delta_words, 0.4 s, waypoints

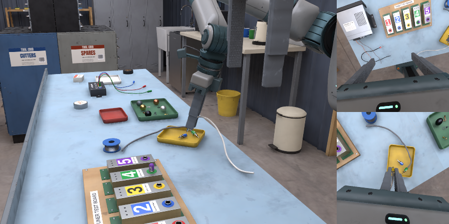R 69 348 897, -24 97 10, 38 0 92, 10. L 128 100 497, 0 100 0, -18 0 98, 128. Camera 417, 0 33 94, 100 0 0

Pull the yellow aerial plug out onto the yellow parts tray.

R right 1 down 5 away 1 tipaway 0 close 10 L near 1 tipaway 0
